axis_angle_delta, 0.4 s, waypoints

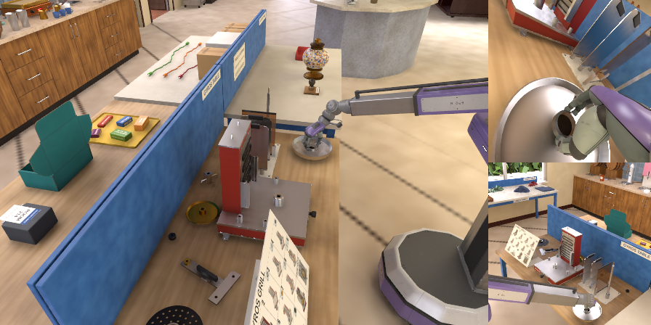R 770 -224 41, 0 0 -100, 84 54 0, 44, tips 15 17 122, 24 75 123, 7 76 123, -8 29 70, -16 30 60. Base. Camera 781 1307 1021, 18 -79 -59, -97 -22 -1

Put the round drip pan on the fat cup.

position: -8.1 0.3 3.1; rotation: 0.01 0.01 1.00 17.5; gripper: 2.9; thumb: 0.2 2.1 -0.5; index: -0.2 -1.2 -0.2; middle: 0.0 -1.1 -0.3; ring: 0.0 -0.1 -0.4; little: 0.0 0.0 -0.1
base: 0.0 0.0 0.0
